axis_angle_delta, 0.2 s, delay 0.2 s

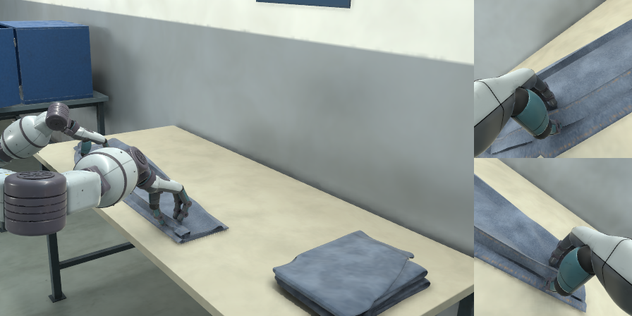R 760 -353 35, 11 0 -99, 99 -1 11, 32, tips 22 32 153, 30 84 155, 6 86 154. L 774 241 33, 10 0 -99, -99 1 -10, 33, tips 21 -31 153, 30 -84 154, 6 -86 154. Base. Camera 27 -1633 733, 58 75 -32, 80 -60 3

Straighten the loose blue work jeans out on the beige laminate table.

right position: 0.0 0.0 0.0; gripper: 1.6; thumb: 0.0 0.7 0.0; index: 0.0 -1.1 0.0; middle: 0.0 -0.8 0.0
left position: 0.0 0.0 0.0; rotation: -0.06 -1.00 -0.02 0.2; gripper: 2.1; thumb: 0.0 -0.5 0.0; index: 0.0 0.8 0.0; middle: 0.0 0.7 0.0
